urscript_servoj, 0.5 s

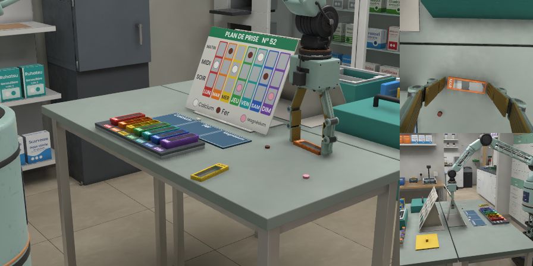R joints 3 63 77 0 41 4, 965 -51 21, 0 0 -100, -13 -99 0, 123. Torso joints 262. Base. Camera -242 -1112 546, 58 76 -30, 79 -61 -1
servoj([0.0546, 1.0942, 1.3402, 0.0011, 0.7098, 0.0758])
rq_move(77)
set_torso([0.262])
set_base([0.000, 0.000, 0.0000])

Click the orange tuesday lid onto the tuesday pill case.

servoj([0.0547, 1.0863, 1.3431, 0.0011, 0.7142, 0.0759])
rq_move(111)
set_base([0.000, 0.000, 0.0002])
